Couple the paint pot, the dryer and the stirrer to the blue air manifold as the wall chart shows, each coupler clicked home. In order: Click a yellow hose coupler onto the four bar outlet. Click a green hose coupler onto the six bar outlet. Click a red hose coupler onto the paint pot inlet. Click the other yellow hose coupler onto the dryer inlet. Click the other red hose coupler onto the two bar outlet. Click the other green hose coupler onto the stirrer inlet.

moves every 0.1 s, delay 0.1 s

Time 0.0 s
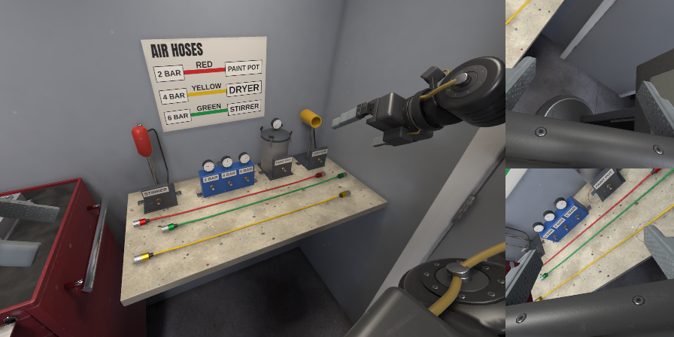C534 R559554365467561572591541507110e636523288 L439552295577556531556466424110e355548230

hold
R500498500 L500498500
R500493500e500493500 L500493500e500493500
R500486500e500486500 L500486500e500486500
R500480500e500480500 L500480499e500480500
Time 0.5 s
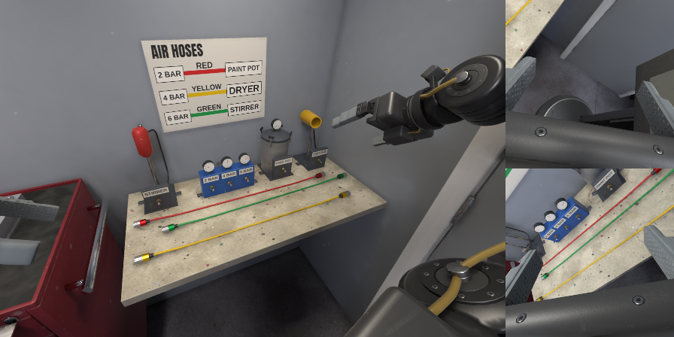C534 R559554365467561572591541507110e636524288 L439552295577556531556466424110e355549230

R500475499e499477499 L500476499e500477500
R500473499e499476498 L500474499e501475500
R500478500e500479499 L500478500e500479500
R500481500e500480500 L500480500e500481501
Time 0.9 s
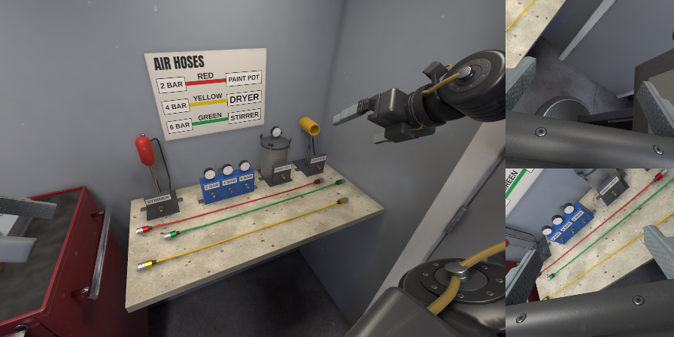C534 R559552365467561572591541507110e636523288 L439550295577556531556466424110e355548230

R500480500e500480501 L500480501e500480500
R500479500e500479501 L500479500e500479500
R500479500e500479501 L500479500e500479500
R500478500e500478500 L500478499e500478500
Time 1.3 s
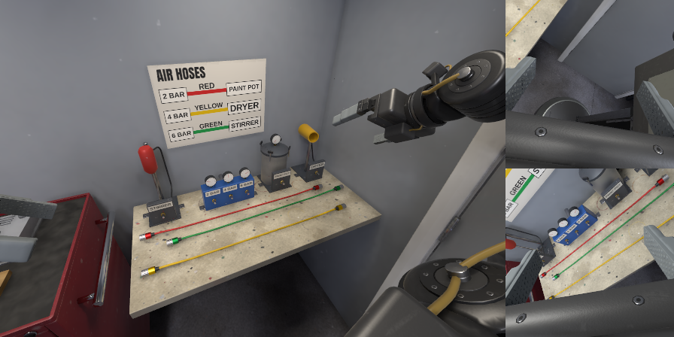C534 R559552365467561572591541507110e636523288 L439551295577556531556466424110e355549230

R500479499e500479500 L500479500e500479500
R500479500e500478500 L500478500e500478500
R500478500e500478500 L500478500e500478500
R500477500e500478500 L500478500e500478499
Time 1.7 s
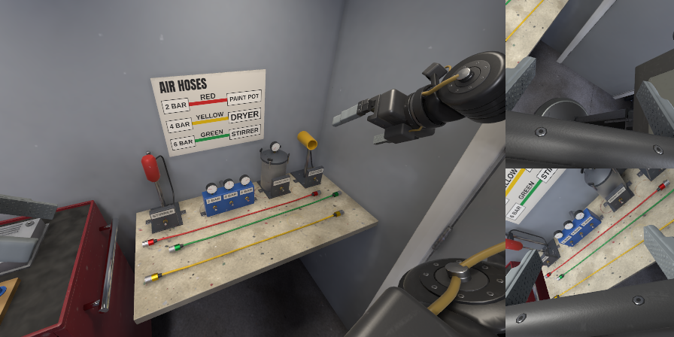C534 R559553365467561572591541508110e636523288 L439551295577556531556466424110e355549231

R500480500e500480501 L500481500e500480499
R500486500e501483502 L500485499e499484499
R499492500e501490502 L500492499e499491499
hold
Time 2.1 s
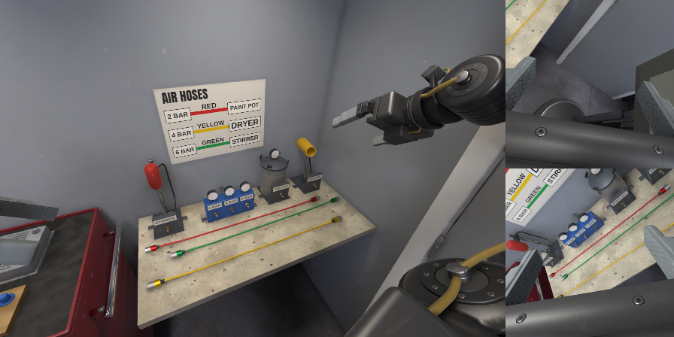C534 R559554365467561572591541507110e636524288 L439552295577556531556466424110e355549230

R500500500 L499500501
hold
hold
hold
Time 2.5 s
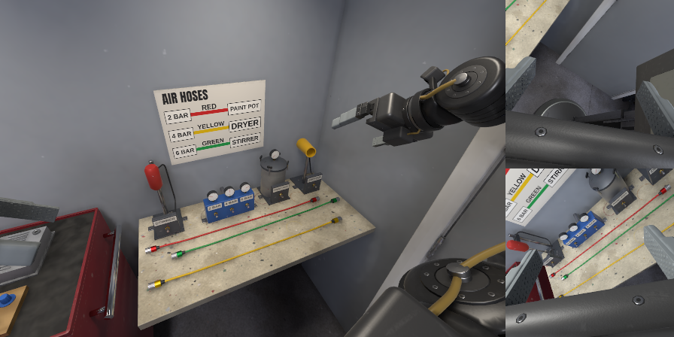C534 R559554365467561572591541507110e636523288 L439552295577556531556466424110e355548230

B505500503
R500499500 B516500512
B531501524
R494501506 L495502505 B544501535
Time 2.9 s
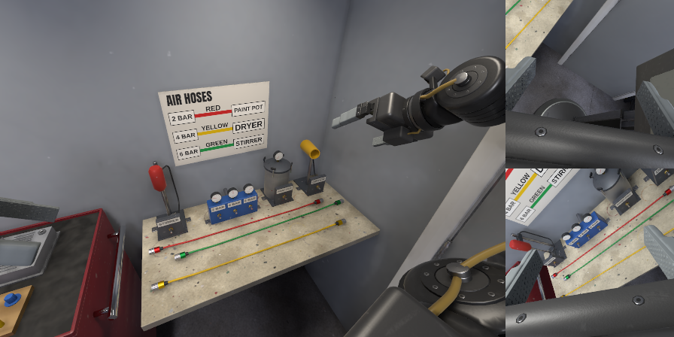C533 R559553365466560573591542508110e636523287 L439551295576556532556467424110e354548232

B553502540
B556502542
B554502540
L501498495 B546501534
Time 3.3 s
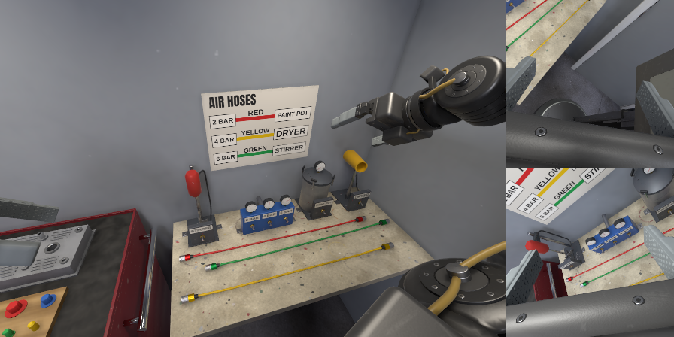C534 R559554365467561572591541507110e640523283 L439552295577556531556466424110e358548228

B533501525
B519500515
R505498494 L506498496
R505499495
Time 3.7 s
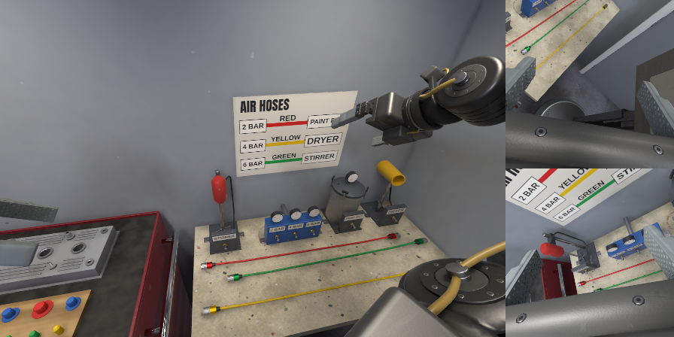C534 R559554365467561572591541507110e637523287 L439552295577556531555466424110e356548229

hold
L500499499
hold
R497500502
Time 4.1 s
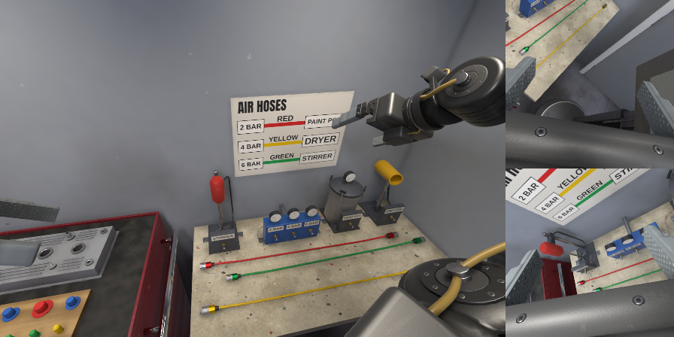C534 R559554365467560572591541508110e636523289 L439552295577556531556466424110e354548231

hold
hold
hold
hold
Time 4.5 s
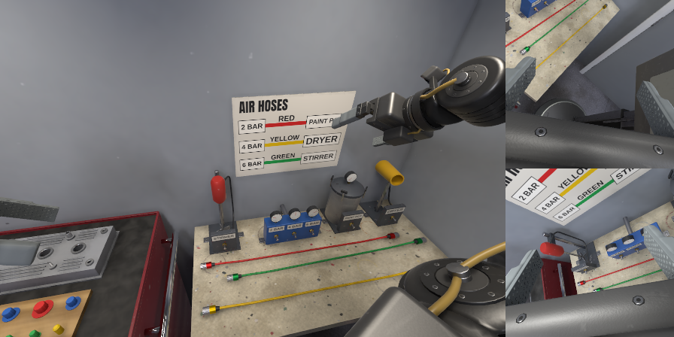C534 R559554365467561572591541508110e636523288 L439552295577556531556466424110e355548230

hold
R498502502
R496505503499498500500
R493510505499495500500
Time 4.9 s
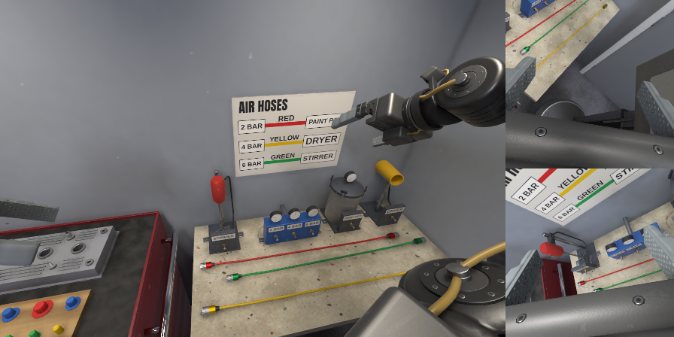C534 R559554365467561572591541508110e636523288 L439552295577556531556466424110e355548230

R490517508498493500500
R485523512498491499500
R480530514497489499500
R474536514497487499500
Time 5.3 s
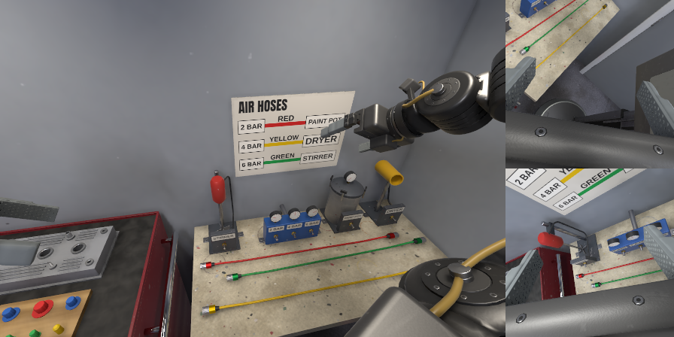C534 R553562369459563566590541517110e636529296 L439552295577556531556466424110e355548230

R468541513497485498500
R462546511498483497500e487533544
R458551507498482497500e482539546
R452556503499480496500e477541547
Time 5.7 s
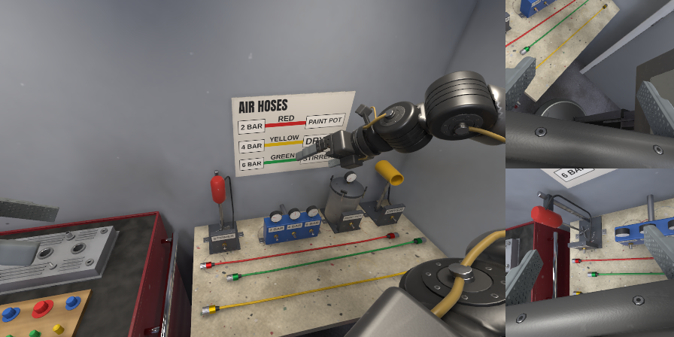C534 R540581374447567552585539535110e633541313 L439552295577556531556466424110e355548230

R447560498499478495500
R443562492500477495500
R441562484501476495500e459539542
R439564476503474494500e456537539
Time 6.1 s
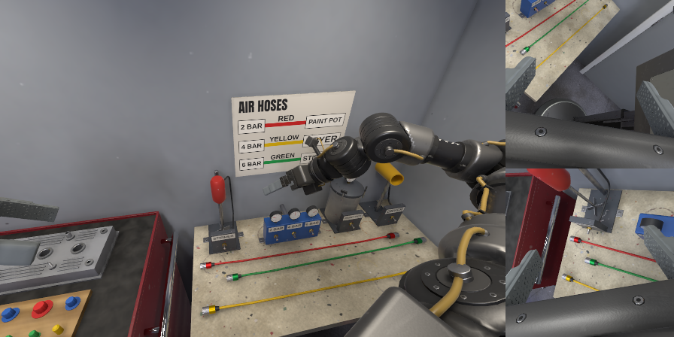C534 R517606373438571533572534561110e621559332 L439552295577556531556466424110e355548230

R441561469504473493500e451535536
R445560463505473493500e447534531
R448557458506473493500e446533526
R454552457507474494500e447527521
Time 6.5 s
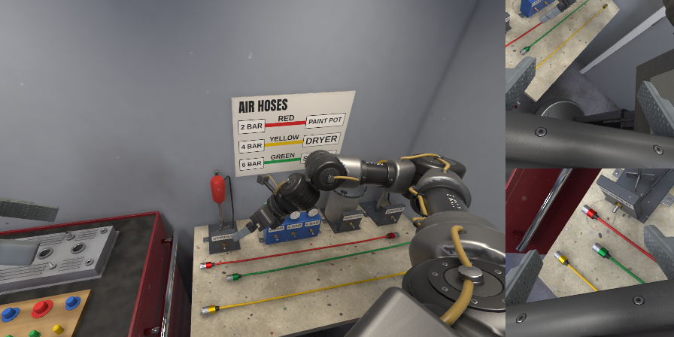C534 R492632360437577512545523586110e600574348 L439552295577556531556466424110e355548230

R460548455507475494500e448525516
R467542456508476494500e451520513
R472537458508477495500e454518509
R478532463507479496500e460514506
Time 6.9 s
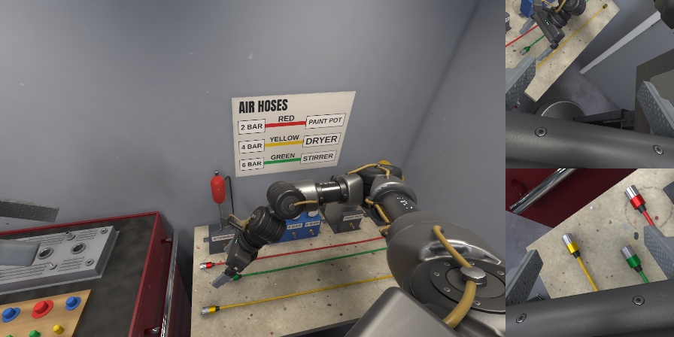C534 R476652341442582498512511599110e578585356 L439552295577556531556466424110e355548230

R484527468506482497500e466511503
R488521474505485497500e472508502
R492515481504489498500e478505501
R495510487503493499500
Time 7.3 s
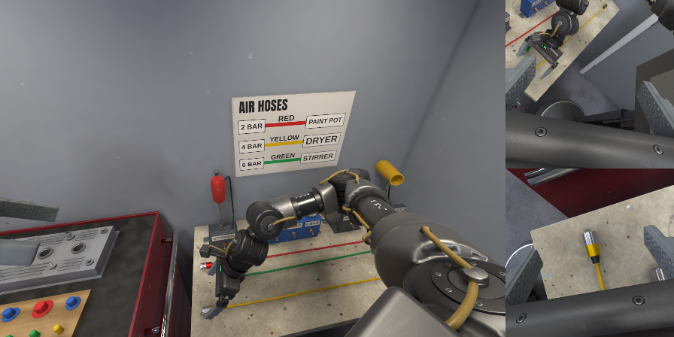C534 R469663329448585491487502599110e563590358 L439552295577556531556466424110e355548230

R498505494502496499500
hold
R500500500
hold
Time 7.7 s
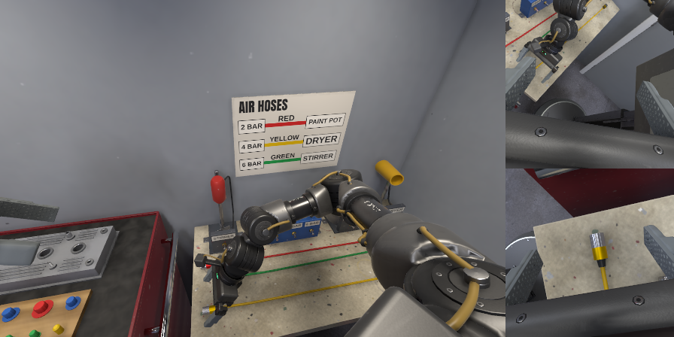C534 R468665327449586491482500598110e559591358 L439552295577556531556466424110e355548230

hold
R500507501500501500460
R500516502500501500460
R500521503500501501460
R500522503500501501500
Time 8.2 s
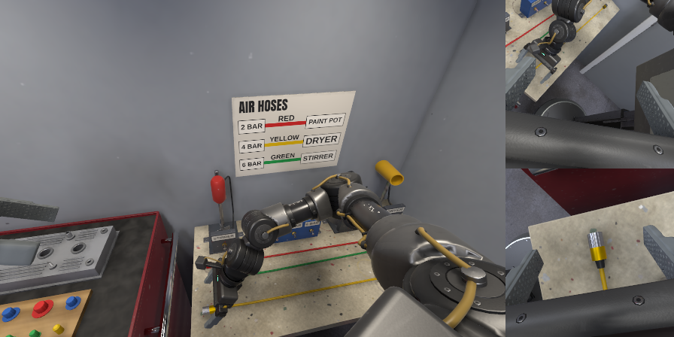C534 R468669327449586491483500599102e559593357 L439552295577556531556466424110e355548230

R500523502500501500460
R500523501500501500460
R500521500
R500517499
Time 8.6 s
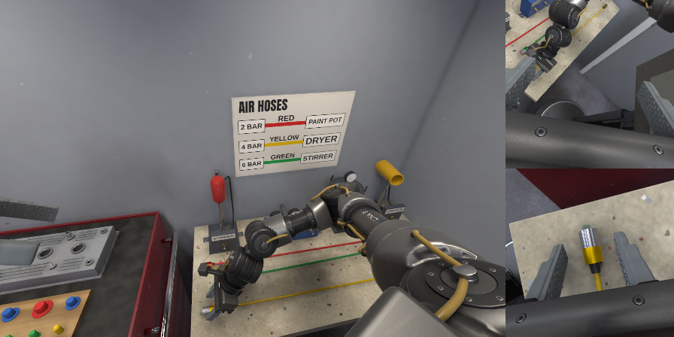C534 R468679328449586492484500599044e560599354 L439552295577556531556466424110e355548230

R500510500
R501504500
hold
hold
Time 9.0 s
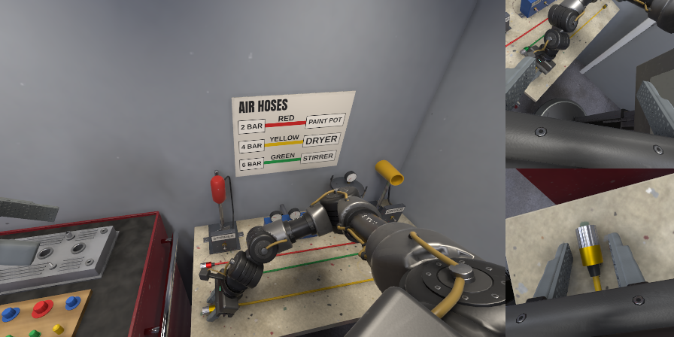C534 R468683328449585492484500599040e560602353 L439552295577556531556466424110e355548230

R500500500500500500460
hold
hold
hold
hold
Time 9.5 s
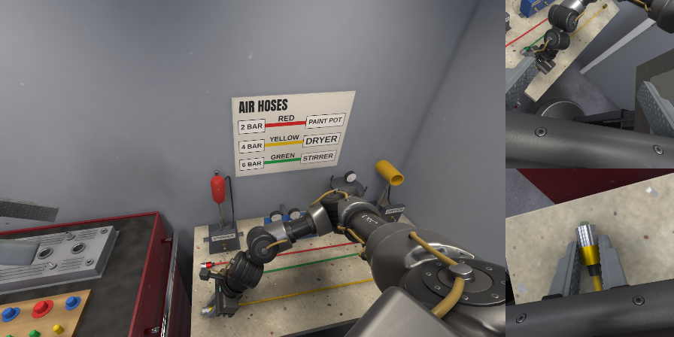C534 R468683328449585492484500599020e560602353 L439552295577556531556466424110e355548230

hold
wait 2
R501486502500501500500
R502474507500503500500
R506469521500511500500
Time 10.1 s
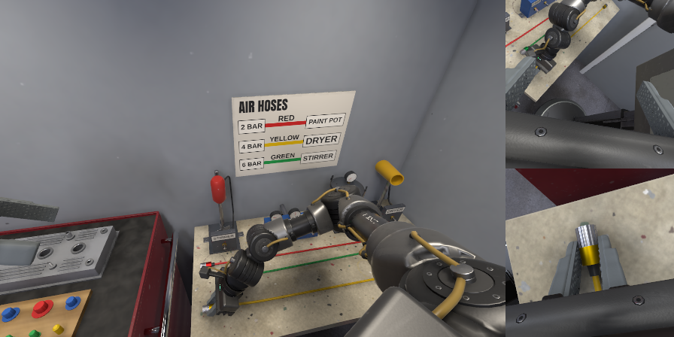C534 R468679329448585493485500599020e560601353 L439552295577556531556466424110e355548230

R512472534500520500500
R519477543500525499500
R523482545500527499500
R531489540500528500500e525485500
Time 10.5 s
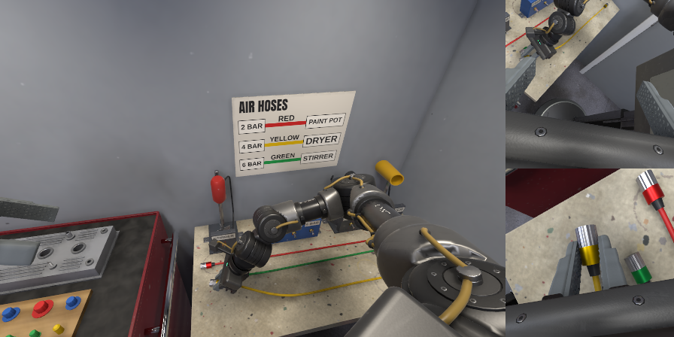C534 R474668343449586507514500599020e567593356 L439552295577556531556466424110e355548230

R538493534501528500500
R547497527501528499500
R554500522501528499500
R557502520501528500500
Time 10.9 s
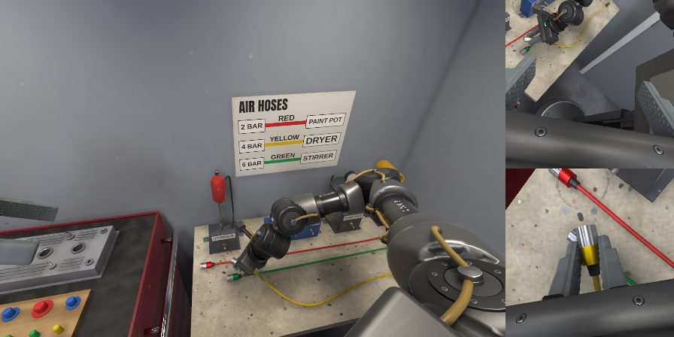C534 R492665357457586528553499585020e579588355 L439552295577556531556466424110e355548230

R557502520500528500500
R558502519500528499500
R558503519500528499500
R556505519500526499500
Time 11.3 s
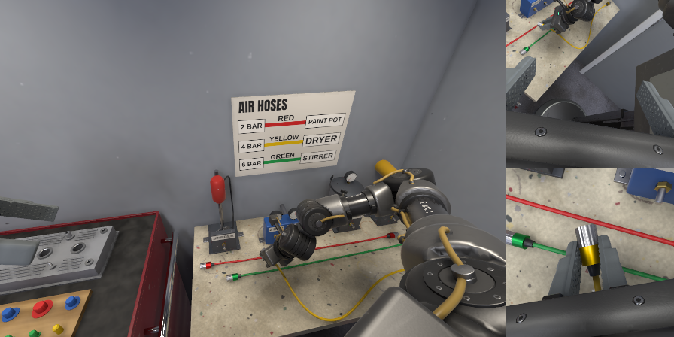C534 R516666365472586543583499556020e594584349 L439552295577556531556466424110e355548230

R553506520501524499500e521489490
R545508521501520499500e516490493
R535510520500515500500
R526511518500510500500
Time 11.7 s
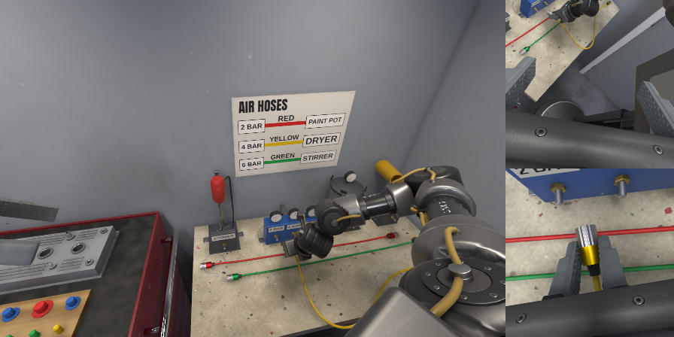C534 R536669373487585550596498527020e603580345 L439552295577556531556466424110e355548230

R520510515500507499500
R511505509
R503501503500501500500
hold
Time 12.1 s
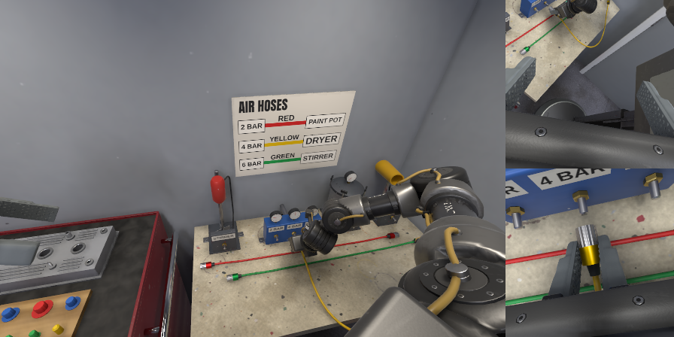C534 R543673378492586551598498519020e606580343 L439552295577556531556466424110e355548230

hold
hold
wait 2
R500500504
R499500509
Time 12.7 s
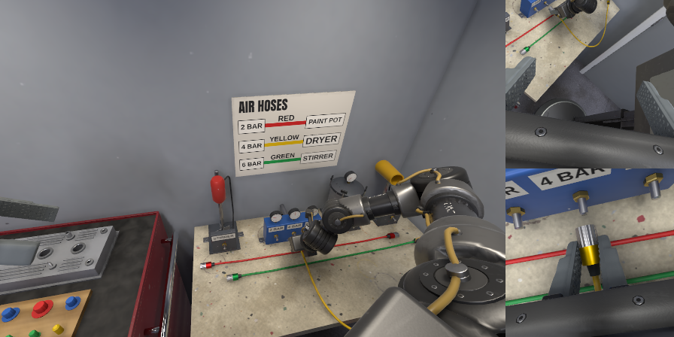C534 R543673378492586551598498519020e606580343 L439552295577556531556466424110e355548230

R498500513
R497500514
R496500515
R496500519
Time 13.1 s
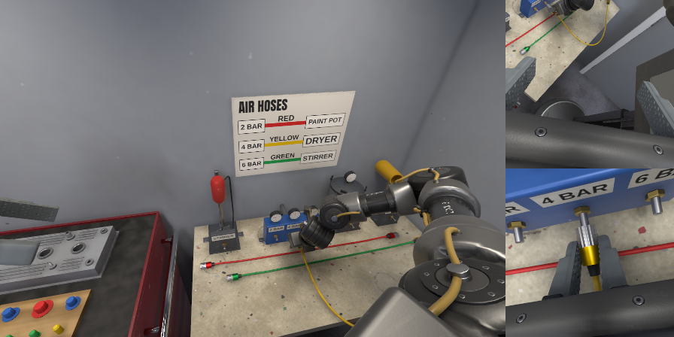C534 R543673383492586551598498519020e605580344 L439552295577556531556466424110e355548231

R496501518
R496501517
R497501516
R497501513 L499501504
